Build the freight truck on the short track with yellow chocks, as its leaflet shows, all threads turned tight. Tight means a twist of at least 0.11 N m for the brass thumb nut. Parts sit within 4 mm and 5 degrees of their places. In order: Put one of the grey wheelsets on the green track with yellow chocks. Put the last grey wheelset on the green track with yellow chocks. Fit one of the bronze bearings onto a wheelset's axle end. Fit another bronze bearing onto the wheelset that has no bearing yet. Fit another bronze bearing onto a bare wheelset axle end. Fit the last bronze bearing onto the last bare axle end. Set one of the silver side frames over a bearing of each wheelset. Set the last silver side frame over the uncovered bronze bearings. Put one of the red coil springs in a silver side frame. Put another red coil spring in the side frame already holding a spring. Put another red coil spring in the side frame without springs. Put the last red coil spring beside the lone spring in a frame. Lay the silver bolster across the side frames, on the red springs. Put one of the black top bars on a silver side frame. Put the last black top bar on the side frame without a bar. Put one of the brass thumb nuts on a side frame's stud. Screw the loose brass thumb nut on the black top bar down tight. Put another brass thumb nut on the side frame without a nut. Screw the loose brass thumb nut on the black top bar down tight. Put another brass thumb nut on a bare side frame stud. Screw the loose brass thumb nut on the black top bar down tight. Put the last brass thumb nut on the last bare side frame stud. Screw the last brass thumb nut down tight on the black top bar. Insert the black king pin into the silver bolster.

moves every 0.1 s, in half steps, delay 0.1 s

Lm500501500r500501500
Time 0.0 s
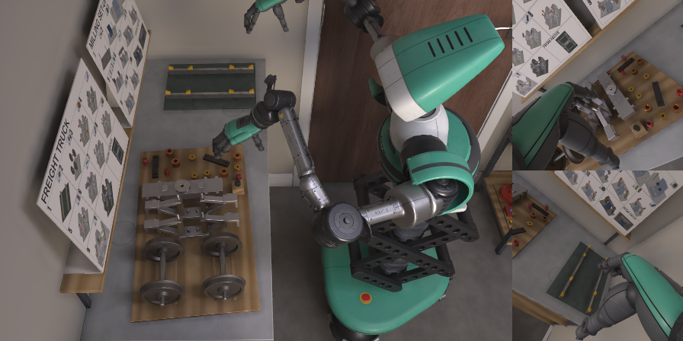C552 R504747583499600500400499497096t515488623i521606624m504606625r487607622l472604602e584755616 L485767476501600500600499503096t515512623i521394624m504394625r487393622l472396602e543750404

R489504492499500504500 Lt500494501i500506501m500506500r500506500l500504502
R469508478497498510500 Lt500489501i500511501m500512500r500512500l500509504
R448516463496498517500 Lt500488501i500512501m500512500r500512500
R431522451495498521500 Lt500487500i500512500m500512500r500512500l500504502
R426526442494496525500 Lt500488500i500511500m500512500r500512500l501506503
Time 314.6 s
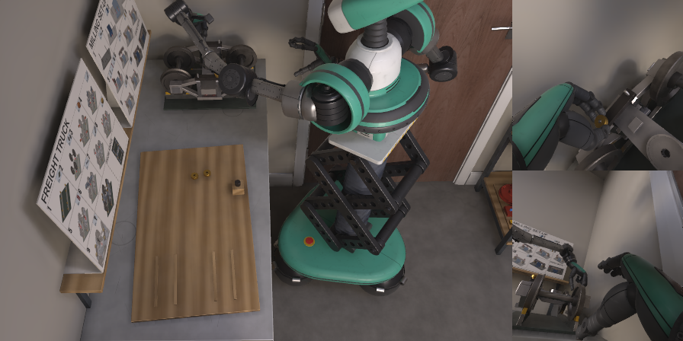C552 R530802611402515488483404524096t515488623i521606624m504606625r487607622l472604602e661800600 L445789620501600501475501403014t517468624i524438625m505439624r490457556l478459551e482761531

hold
hold
L500498500499466502500t495474489i497513495m500510495
L498498499500440500500t494481493i498509497m501507497
L500498497501456498500t494485495i498507498m501505498
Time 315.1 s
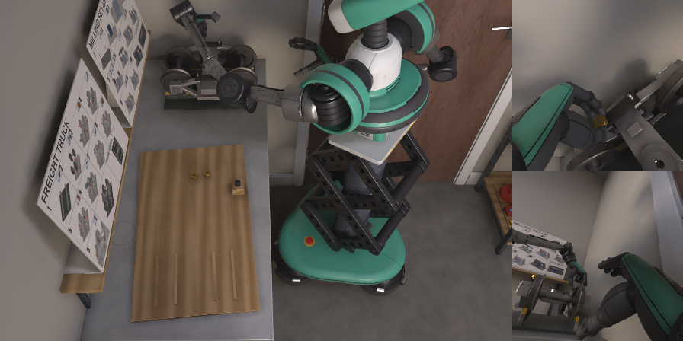C552 R530802610402514488483404524096t515488623i521606624m504606625r487607622l472604602e661800600 L446789620501600500498500400014t513467623i524438625m506437625r490457556l478459551e481765526

L497498500500484500500t497489496i499506498m501505498
Lt499492498i499505499m500505499
Lt501493498i499504499m500504499
Lt501495498i499503499m500502499
Lt500498499i500501499m500501499
Lt499500500i500499500m500499500
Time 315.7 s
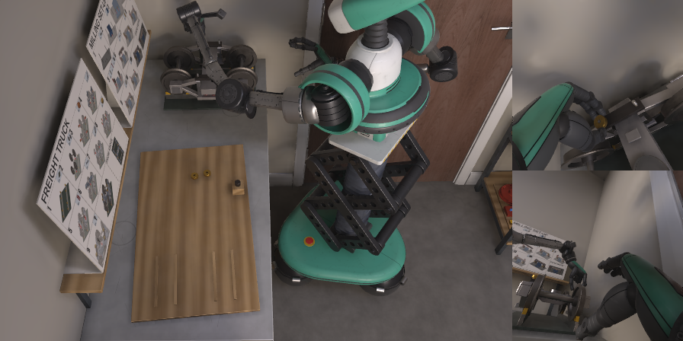C552 R530802610402514488483404524096t515488623i521606624m504606625r487607622l472604602e661800600 L446789620501600500505500400017t512469623i524438625m507436625r490457556l478459551e480766525

Lt499501500i500499500m500499500
Lt499501500i500498500m500498500
Lt500502500i500498500m500497500
Lt500506500i500494500m500494500r500501501l500501501
Lt502508500i499492500m500494500r500501502
Lt503506500i499494500r500502506l500501504
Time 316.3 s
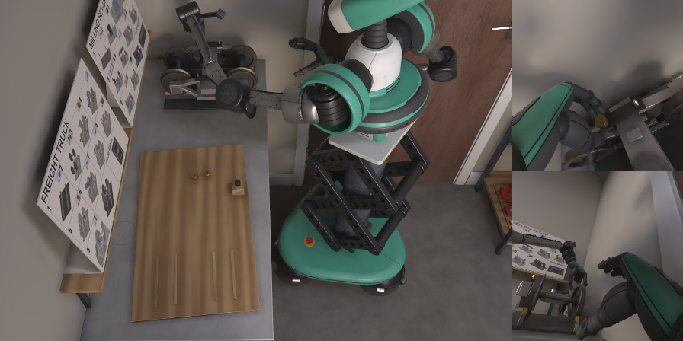C552 R529802610402515488483404524096t515488623i521606624m504606625r487607622l472604602e661800600 L445789620501600500505500400030t511475624i524431625m507430625r490458557l478459551e480765525

Lr500501504
L501496498l501501506
L501476498t501501501r500500502
L501456496t501501501l501501504
L507456476499504504500r500500502
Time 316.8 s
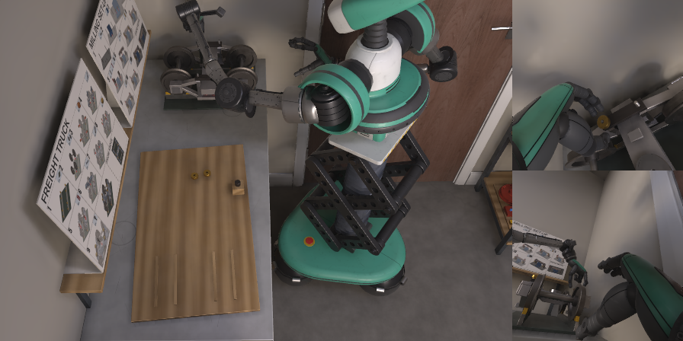C552 R529802610402515488483404524096t515488623i521606624m504606625r487607622l472604602e661800600 L445785620501600500505500400036t514479624i524428625m507428625r490459562l478461558e480765525

L514464449497510508500r500500502
L518476419496518509500r500500502
L522486400496522512500r500500502
L525494392495522511500r500500502e488516403
L523496391494522508500
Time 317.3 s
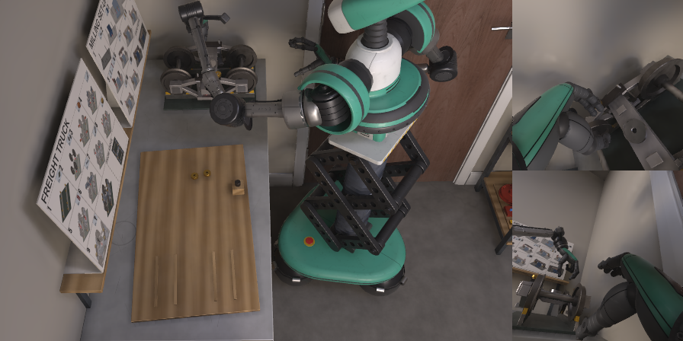C552 R529802610402515488483404524096t515488623i521606624m504606625r487607622l472604602e661800600 L450778598490599499490498401036t515479625i524428625m507428625r490459565l479461559e476767506

L523500391495524507500
L521506390498524503500
L519512391498522499500
L519514391498522496500
L516512391498520496500
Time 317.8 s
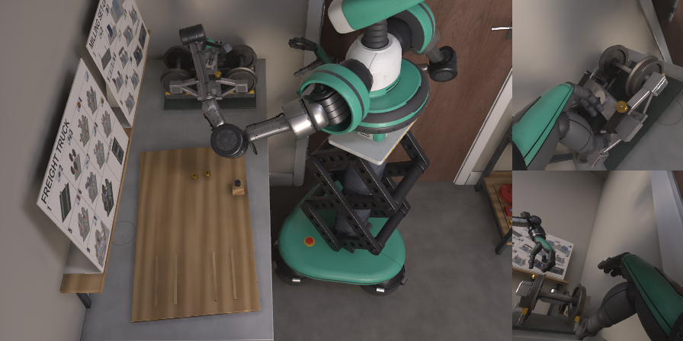C552 R530802610402515488483404524096t515488623i521606624m504606625r487607622l472604602e661800600 L455780569487599500469496405036t515479625i524428625m507428625r490459566l479461559e479770479

L514508390495518497500
L511504390493516495500
L509502391492514494500
L504506390492512494500e544440414
L501514391492510494500e555404409
